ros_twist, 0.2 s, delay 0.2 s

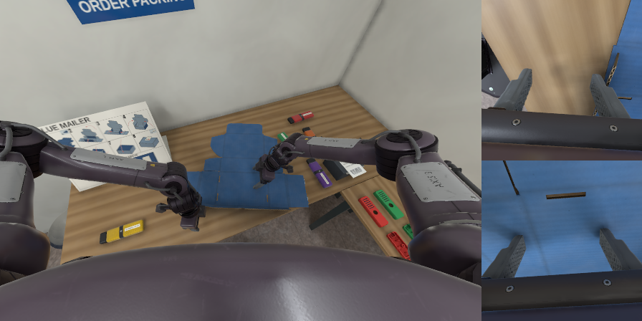R 501 -69 18, 1 43 -90, -100 2 0, 89. L 298 166 67, 0 0 -100, 100 -3 0, 70. Base. Head 0 57. Camera 122 2 757, 54 0 -84, 0 -100 0

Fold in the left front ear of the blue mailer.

right_twist: {linear: {x: 0.000, y: 0.000, z: 0.000}, angular: {x: 0.00, y: 0.00, z: 0.00}}
right_gripper: {position: 0.090}
left_twist: {linear: {x: 0.108, y: -0.104, z: -0.003}, angular: {x: 0.00, y: 0.00, z: 0.00}}
left_gripper: {position: 0.070}
cmd_vel: {linear: {x: 0.000, y: 0.000}, angular: {z: 0.00}}
head: {pan: 0.00, tilt: 0.00}
